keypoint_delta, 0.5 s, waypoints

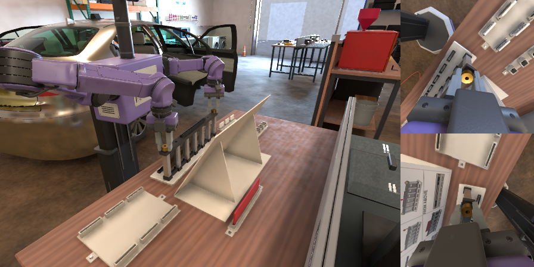R -126 384 663, 0 100 0, -99 0 11, 24. L 65 384 1024, 0 100 0, 100 0 -4, 26. Base. Camera 537, 0 45 89, 100 1 0

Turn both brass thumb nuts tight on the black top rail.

R500499500513500499489500502 L500501500513500499486500500
